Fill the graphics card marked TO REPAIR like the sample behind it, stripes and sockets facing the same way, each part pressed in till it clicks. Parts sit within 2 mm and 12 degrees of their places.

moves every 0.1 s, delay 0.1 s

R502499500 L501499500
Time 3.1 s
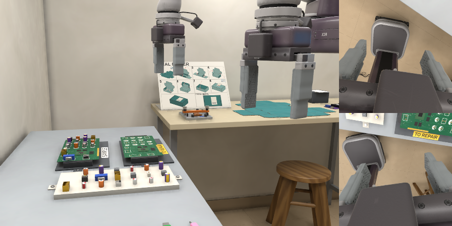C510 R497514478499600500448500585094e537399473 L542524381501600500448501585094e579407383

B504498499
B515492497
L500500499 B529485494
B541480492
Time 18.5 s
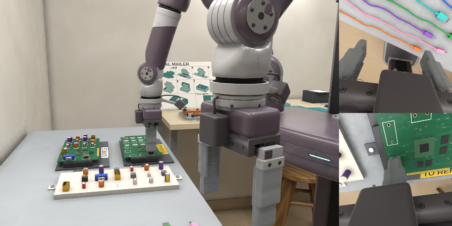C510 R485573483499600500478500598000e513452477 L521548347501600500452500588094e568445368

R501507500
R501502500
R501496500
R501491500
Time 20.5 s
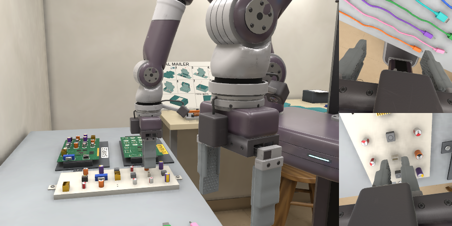C510 R485571446499600500479499598021e516451454 L520548347501600500452501588094e568445368

hold
R500507500
R500514500
R500514500
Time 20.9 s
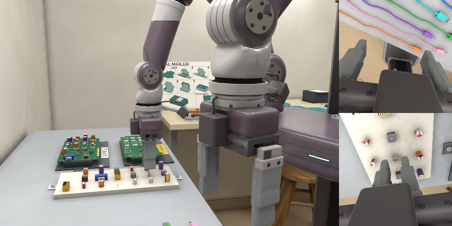C510 R485573446500600500479500598021e513453454 L520548347501600500452501588094e568445368

R500509500
R501504500
hold
hold
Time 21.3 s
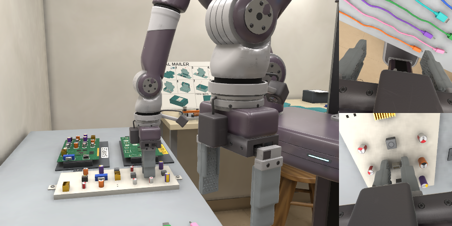C510 R485577446499600500479500598021e512455453 L520548347501600500452501588094e568445368

R501499501500501500479
hold
R501499500
hold
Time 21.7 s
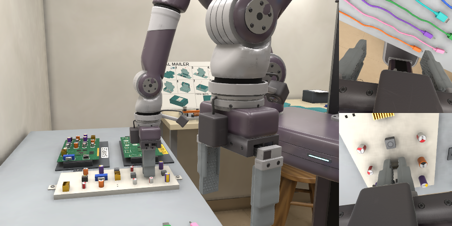C510 R485577446500600500480500598012e512455453 L520548347501600500452501588094e568445368

hold
hold
R501490500
R500481502
R497477511
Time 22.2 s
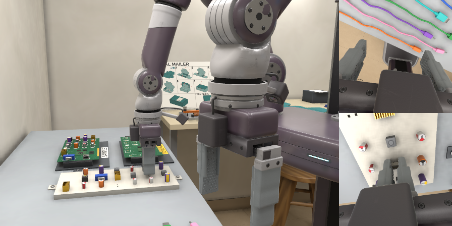C510 R485573446499600500480500598012e514452454 L520548347501600500452501588094e568445368

R492478522
R487485536500500500500
R482491546
R479496553
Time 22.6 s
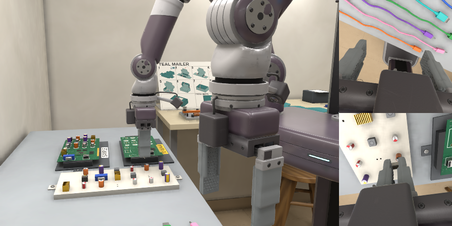C510 R480566461499600499479501598012e516449464 L520548347501600500452501588094e568445368

R478499556
R478499557
R479500556
R481501551
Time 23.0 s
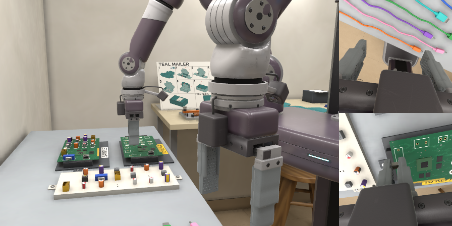C510 R470566485500600499480501598012e511453477 L520548347501600500452501588094e568445368

R484503543
R489509532
R492512521
R496509510
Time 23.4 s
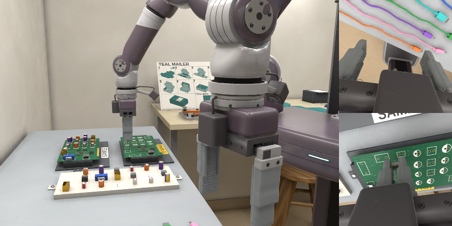C510 R464569499500600500480500598012e507459485 L520548347501600500452501588094e568445368

hold
hold
hold
R501499500
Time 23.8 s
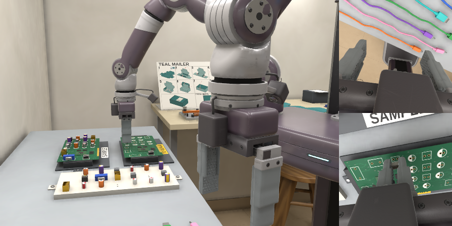C510 R464570500499600500480500598012e506459485 L520548347501600500452501588094e568445368

hold
R501503500
R501507499
R500508499
R501507499
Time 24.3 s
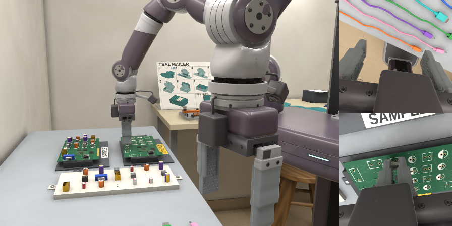C510 R464573500499600500480500598012e505461486 L520548347501600500452501588094e568445368

hold
R501500500
hold
hold
R501505500
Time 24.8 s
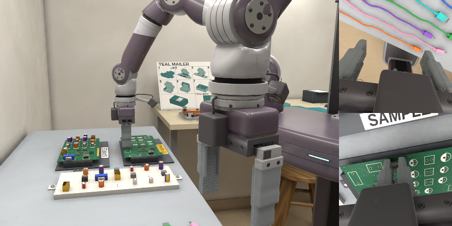C510 R464574500499600500480500598012e505462486 L520548347501600500452501588094e568445368

R501509500
R501505500
R501500500
R501499500
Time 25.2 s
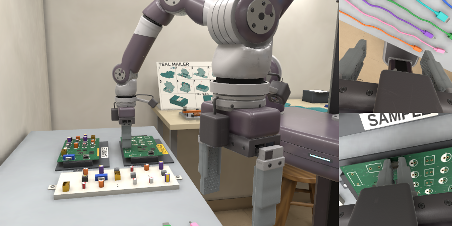C510 R464574500499600500480500598012e505462486 L520548347501600500452501588094e568445368

R501498500500499500500
hold
hold
R501498500500500500510
hold
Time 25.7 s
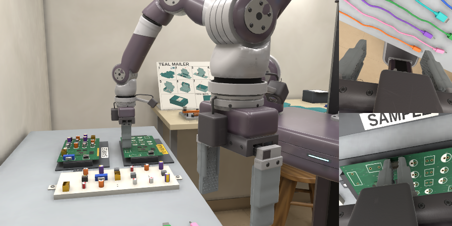C510 R464574500499600500479500598012e505462486 L520548347501600500452501588094e568445368

hold
hold
R501498499
R501490499
R501482498
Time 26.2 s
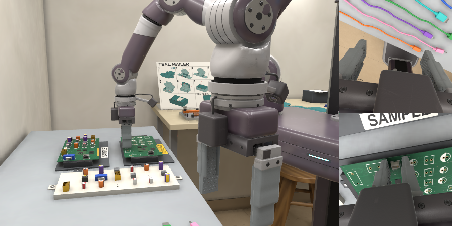C510 R464574500499600500479500598022e505461485 L520548347501600500452501588094e568445368

R502484488
R501490474
R501494460
R501496448
